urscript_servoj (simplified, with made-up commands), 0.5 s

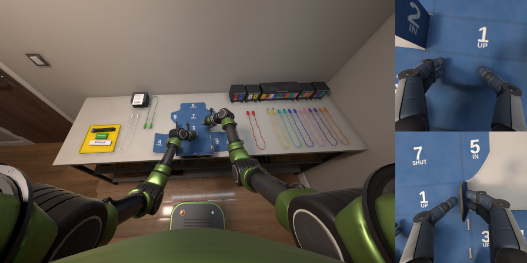R joints -7 23 63 44 -67 74, 683 -79 859, 40 5 -92, 6 -100 -3, 14, tips 0 -15 144, 12 16 146, -12 16 146. L joints -15 9 78 33 -54 86, 609 63 823, 47 9 -87, 8 -99 -6, 60, tips 0 39 146, 12 -38 147, -12 -38 147. Torso joints 704. Base. Head 0 58. Camera 95 0 1696, 53 0 -85, 0 -100 0
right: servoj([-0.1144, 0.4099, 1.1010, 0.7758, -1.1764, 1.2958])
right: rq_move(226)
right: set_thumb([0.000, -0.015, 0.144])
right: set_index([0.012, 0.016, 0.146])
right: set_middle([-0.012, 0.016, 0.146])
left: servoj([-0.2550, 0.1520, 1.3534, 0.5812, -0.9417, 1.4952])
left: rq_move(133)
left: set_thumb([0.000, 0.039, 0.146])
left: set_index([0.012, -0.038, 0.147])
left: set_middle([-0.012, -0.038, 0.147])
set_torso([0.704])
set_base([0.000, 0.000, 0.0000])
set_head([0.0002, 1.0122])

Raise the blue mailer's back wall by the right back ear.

right: servoj([-0.1117, 0.4290, 1.0701, 0.7494, -1.1812, 1.3154])
right: rq_move(252)
right: set_thumb([0.000, -0.009, 0.145])
right: set_index([0.012, 0.008, 0.146])
right: set_middle([-0.012, 0.008, 0.147])
left: servoj([-0.2527, 0.1636, 1.2885, 0.6009, -0.9140, 1.4680])
left: rq_move(115)
left: set_thumb([0.000, 0.049, 0.147])
left: set_index([0.012, -0.037, 0.147])
left: set_middle([-0.012, -0.035, 0.148])
set_torso([0.703])
set_base([0.000, 0.000, 0.0005])
set_head([0.0026, 1.0113])
